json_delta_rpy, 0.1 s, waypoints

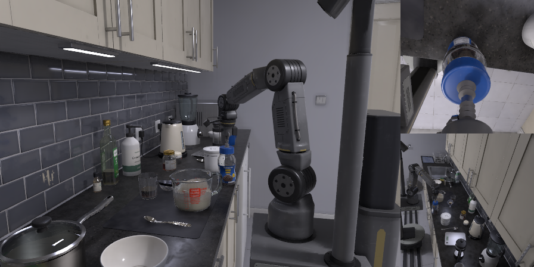R 307 -310 166, 4 -6 -100, 40 -92 7, 0. Base. Camera 160 896 442, 21 -96 -17, -98 -21 -1

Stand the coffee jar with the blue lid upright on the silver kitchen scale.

{"arm": {"position": {"x": 0.0, "y": 0.0, "z": 30.0}, "rotation": {"roll": -0.2, "pitch": -0.4, "yaw": 0.0}}, "base": {"forward": 0.0, "left": -0.3, "turn_left": 0.0}}
